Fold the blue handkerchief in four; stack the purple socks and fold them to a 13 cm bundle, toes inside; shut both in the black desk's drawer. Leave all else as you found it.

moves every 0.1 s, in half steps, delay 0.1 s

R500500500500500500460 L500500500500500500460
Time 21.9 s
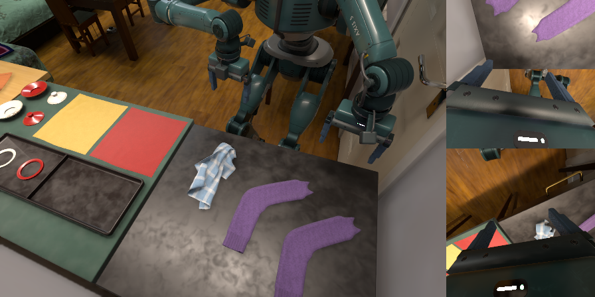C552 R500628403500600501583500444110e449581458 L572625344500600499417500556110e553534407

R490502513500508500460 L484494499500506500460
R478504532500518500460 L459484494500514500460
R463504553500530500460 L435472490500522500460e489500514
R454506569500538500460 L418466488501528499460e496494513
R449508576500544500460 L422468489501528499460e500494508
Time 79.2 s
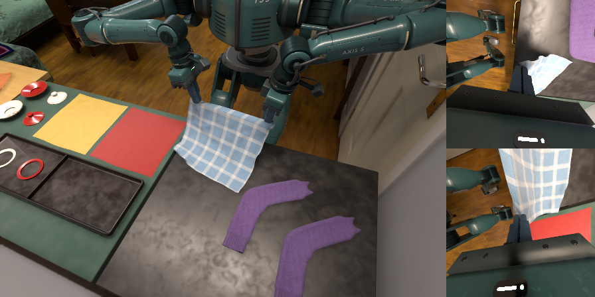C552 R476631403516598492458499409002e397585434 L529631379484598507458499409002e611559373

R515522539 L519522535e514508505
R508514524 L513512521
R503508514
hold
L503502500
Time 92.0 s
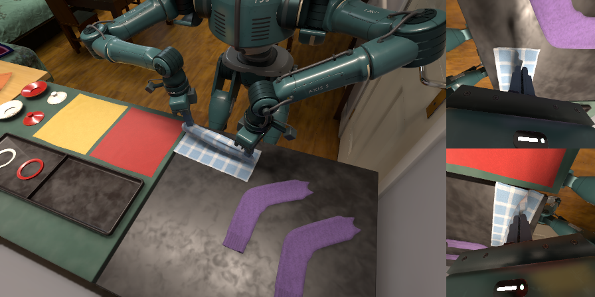C552 R468640389513599493502507600002e398593435 L514640359487599507444498417002e594561363

R515466542501522490500 L530466559506486506500
R514476535501516493500 L525476549506492503500
R509484525501510496500 L519484538504494501500
R505490515501508499500 L513492524
R504496510 L509496514500498500500
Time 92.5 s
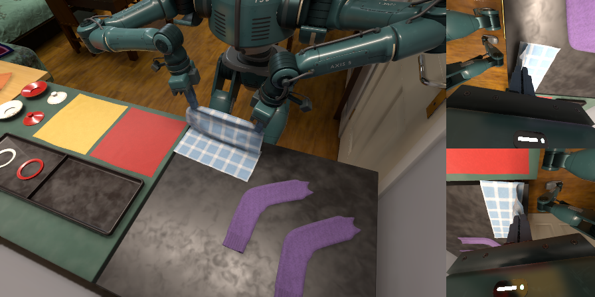C552 R472633398519598490519506598002e396592438 L521632372482598510452500412002e604559368

R502498504 L503498506
R499500501500500500500
hold
hold
hold
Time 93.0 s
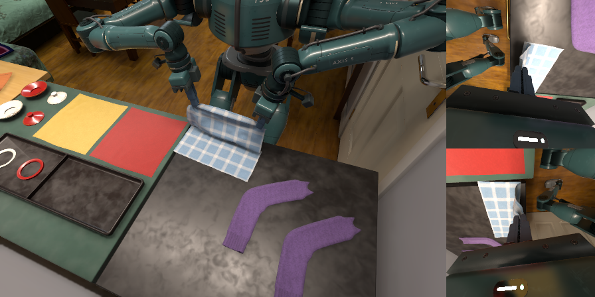C552 R473632399519598490520506598002e396592438 L521632373482598509452500412002e604559368

hold
R500492500503504491500 L501494499509492503500
R499484501507508481500 L501486499517486505500
R497480500508510474500 L500480497523482505500
R497478500508512469500 L500478497526480505500
R499480501509514467500 L500480497527478506500
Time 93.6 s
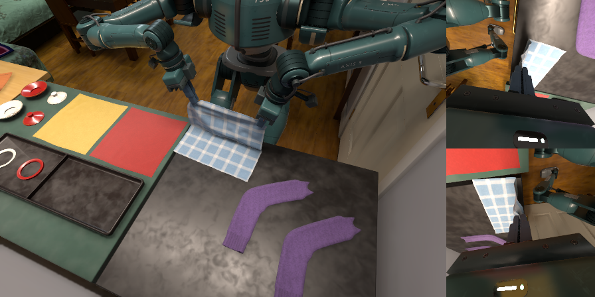C552 R472628399536593493527497596002e392593445 L521628373476594522464513408002e608562370

R500486503511514466500 L501488499526476508500
R502506507511514466500 L506508503528476508500e521518509
R502526510509514467500 L507526507527478506500
R503532511508510474500 L506530508521482507500
R503526508507508481500 L506526508516488504500
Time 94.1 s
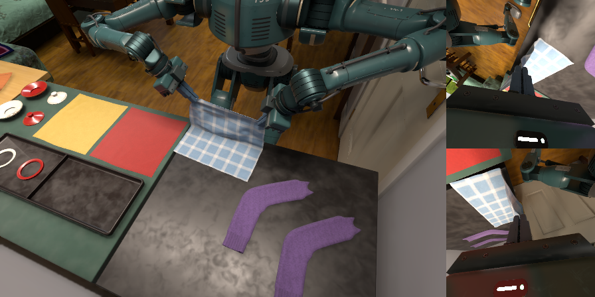C552 R473631401561579494535480591002e389599459 L522631374463585538482534408002e613568372

R500516506503504489500 L504518504509492503500
R499510504501502493500 L503510500504494501500
L503504500503498500500
L503502500
hold
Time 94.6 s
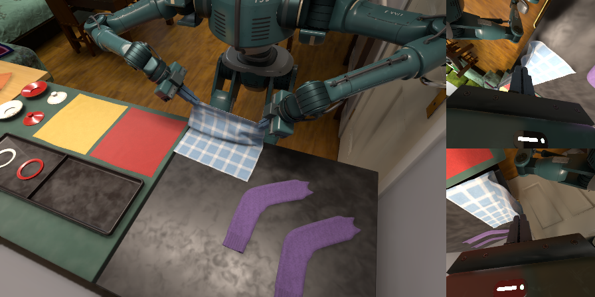C552 R474633402566575493536476590002e389600463 L523633375460582541485539409002e614570372

hold
hold
hold
R497482500 L501482501
R497464500 L504464504
R502462504503498500500 L507462507501500496500
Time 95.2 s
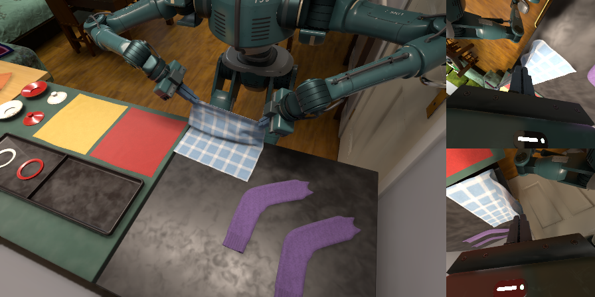C552 R473629402566575493536476590002e388599462 L523630375460582541485539409002e615569373

R504470510506494500500 L509470514503500491500
R509490520510486498500 L515490522507500484500
R513508529514478497500 L519510529511500477500
R513520532516480498500 L519524532511500477500
R512526531511484500500 L518528531508500483500
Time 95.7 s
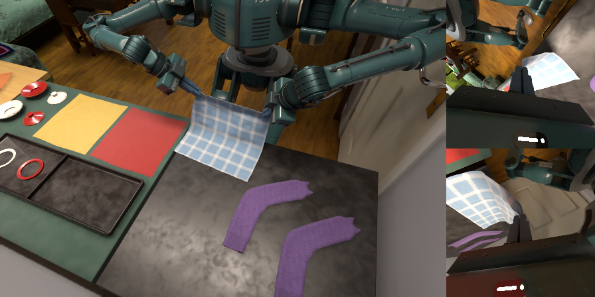C552 R477628407568573509524467591002e390600458 L527629382472584547491547412002e613566372

R512530528506490500500 L516530526504500490500
R510532524 L513530521
R508530518 L512530517e506506503
R505526513 L509526511e506500503
R494510492496506502500e495492509 L496510490496500507500
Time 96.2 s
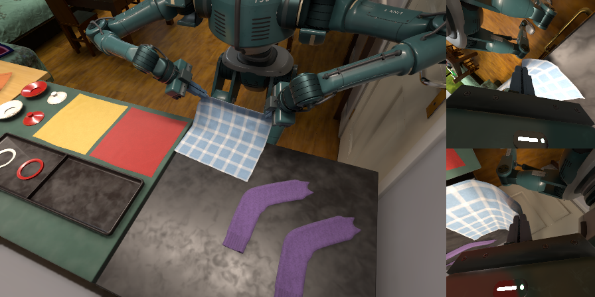C552 R480636413568572513520465591002e390603459 L530636387475584549494549413002e614568372

R481496468492516503500 L484494465492500514500
R471490450487522505500 L475488448488498522500
R469492440487524505500 L469490440488496522500
R467504439494520503500 L467504439492494514500
R466518440500512500500 L467520439497492506500
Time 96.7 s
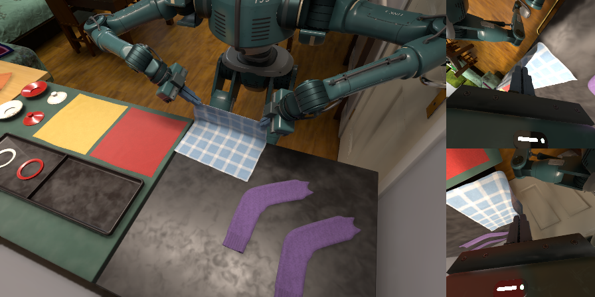C552 R473635400567575495537473589002e389600461 L522635374461582541489540409002e614570371

R466532440503510500500 L467532439500488500500
R469540443506508500500 L472540443503486497500
R470546447506508500500 L473546444503486497500e458514474
R472550448506508500500 L473550447503488497500e457514476
R472552451504506501500 L475552451500490497500
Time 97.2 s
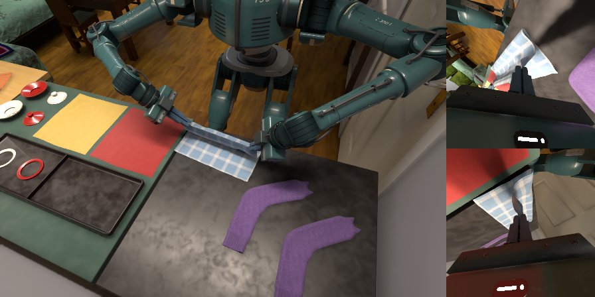C552 R465646385567574493543469585002e392605455 L514646359457581539500543410002e602574364

R473552455503504500500 L478552454500492497500
R479546464501504501500 L482544461
R484540471501502501500 L485538469499498499500
R488526480 L491526478
R491516489 L495516487
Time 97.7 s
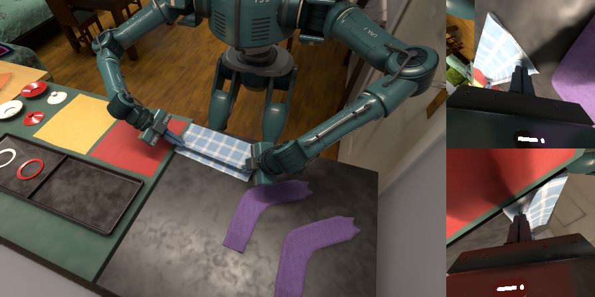C552 R460656376567574493544467583002e396610449 L509657350457582538504544410002e593581361

R496508496
L500502497
hold
hold
hold
R497500500500500500518 L501498499500500500518
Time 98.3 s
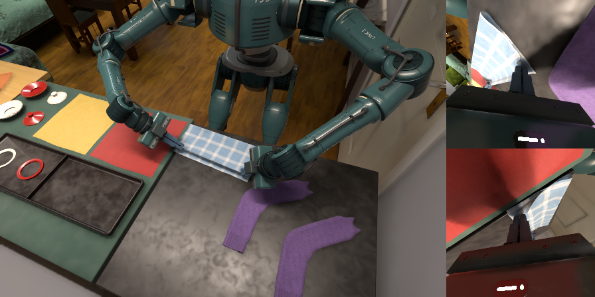C552 R459657375567574493545467583002e396610449 L509658349457582538504544410002e593582360

R497498500 L501494499
R500494500 L500492500
R499490499500500503500 L499490499499500499500
R489478495502494513500 L502478486491504489500
R480466492505486524540 L512462473485512478516
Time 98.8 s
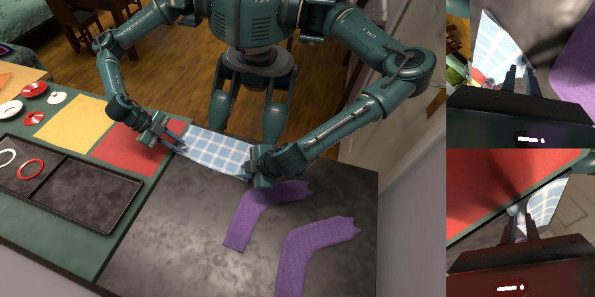C552 R458655375564576495544468584020e395608448 L509655348460584536504541409020e592579360

R483458492502478527540 L526450464481520476500
R494458494499470527537 L543450458480526478500e489448503
R514464497493460521500 L563452455480534484500e502454507
R528468496488454516500 L579456451478542488500
R537474499485450513500 L591470448478546488500
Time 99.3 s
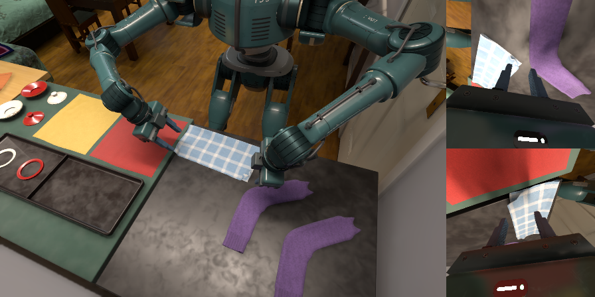C552 R459644373545589508521480596065e399600435 L523641336484595525483523404036e592567362

R540482502485448513500 L592484447477548486500
R540490502485450513500 L593494445476548488500
R538494501485450513500 L596498445476550488500e536488518
R540498502485450513500 L598502444476550485500
R538500501485450513500 L593506443474550486500
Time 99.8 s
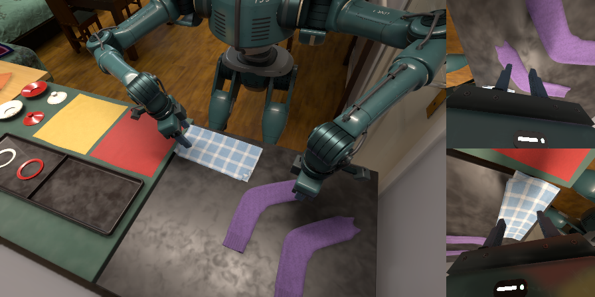C552 R469641373528595513474494596066e407596424 L549639320504600505442506419036e601564366

R540500499485450513500 L589520447476546488500e546524519
R540500499486450512500 L584530453478542488500
R540502499486450512500 L567532462484534490500
R538508498485450513500 L546526472487524493500
R538518498485450513500 L526520484493514496500
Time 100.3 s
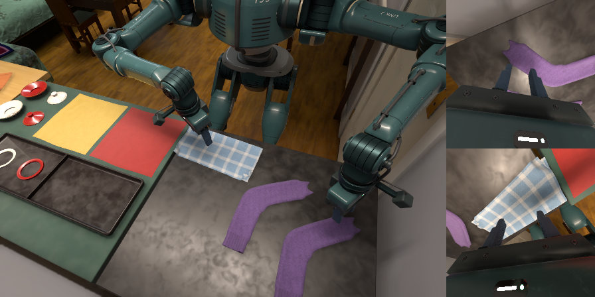C552 R480642373510599509432501573066e416594415 L570646308511598485417500444036e611570370

R537526499486452512500 L514512491496508499500
R530524501488462510500 L507504496
R521520501492474506500
R514514500494484503500
R507508498496492502500
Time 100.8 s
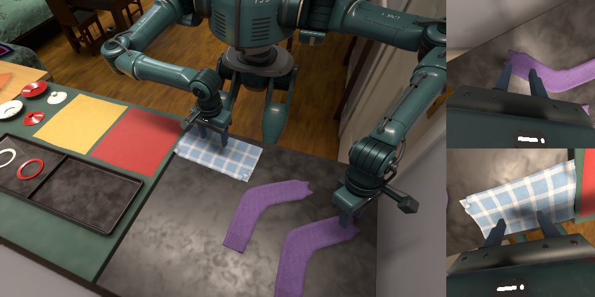C552 R487648373500600501412500548066e422594411 L571648307511598482415500447036e612571371

hold
hold
hold
R499522501500498500500
R499542501500494500500
R499550501
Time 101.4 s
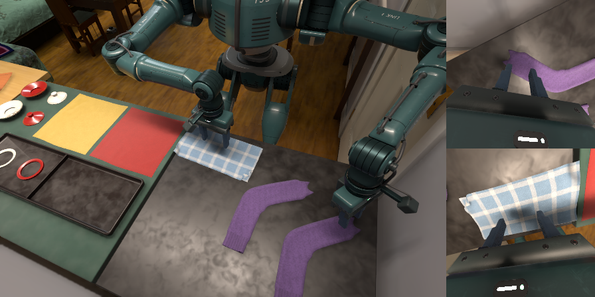C552 R488652373500600500411500545066e423597411 L571647307511598482415500447036e612571371

R499548501
R500538500
R500524500
hold
hold
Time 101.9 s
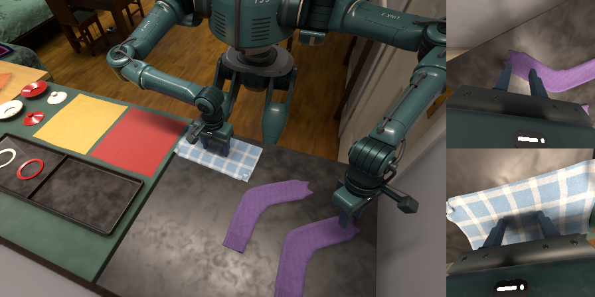C552 R487661373500600500410500544066e423601412 L571647307511598482415500447036e612571371

R500504500500500500490
R500504500500500500490
R500504500500500500490
R500504500500500500490
R500504500501500499490
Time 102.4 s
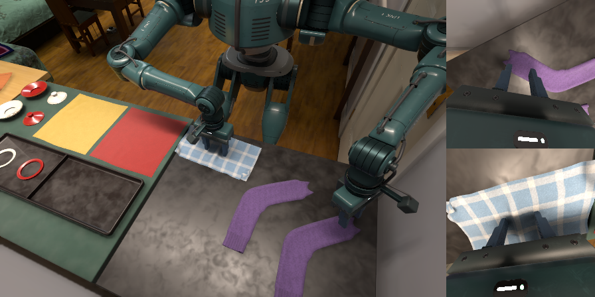C552 R487661373500600500410500544050e423600412 L571647307511598482415500447036e612571371

R500504500501502499490
R500504500500502500490
R500504500500500500490
R500504500500500500490
R499504501500500500490
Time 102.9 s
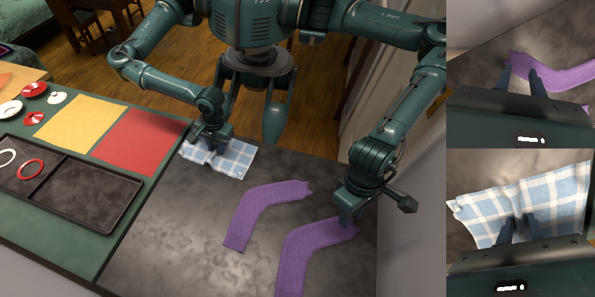C552 R488661373500600500410500544025e423601412 L571647307511598482415500447036e612571371

R499504501500500500490
R499504501500500500491
R499504501500500500492
hold
hold
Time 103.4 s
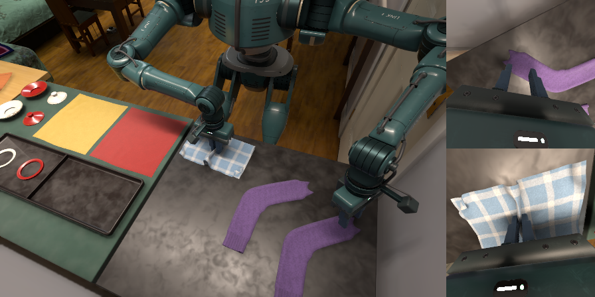C552 R488661373500600499410501544008e423601412 L571647307511598482415500447036e612571371

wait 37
R497486500
R497468500
R500462500500500500495
R501466501
R500480500
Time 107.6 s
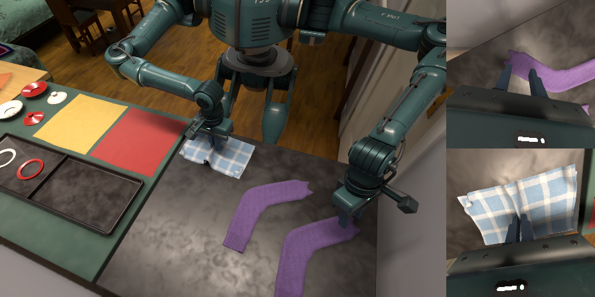C552 R487655373500600500410500544003e422597411 L571647307511598483415500447036e612571371

R500494500
hold
hold
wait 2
R500468500500492500500
R500436500500482500500
